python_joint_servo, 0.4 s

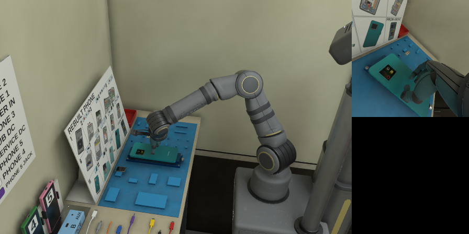R joints 42 30 60 102 120 -77 -50, 489 -44 50, 11 10 -99, 0 -100 -10, 9, tips 14 23 91, 15 54 92, 5 36 62. Torso joints 416. Base. Camera 265 979 928, 12 -81 -57, -99 -16 3
arm.servo_j([0.736, 0.526, 1.043, 1.788, 2.097, -1.346, -0.876])
arm.gripper.move(0.009)
arm.move_thumb(0.014, 0.023, 0.091)
arm.move_index(0.015, 0.054, 0.092)
arm.move_middle(0.005, 0.036, 0.062)
torso.move(0.416)
base.move(0.000, 0.000, 0.000)

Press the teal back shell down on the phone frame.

arm.servo_j([0.765, 0.519, 1.061, 1.799, 2.122, -1.316, -0.886])
arm.gripper.move(0.007)
arm.move_thumb(0.014, 0.024, 0.090)
arm.move_index(0.015, 0.051, 0.091)
arm.move_middle(0.005, 0.037, 0.062)
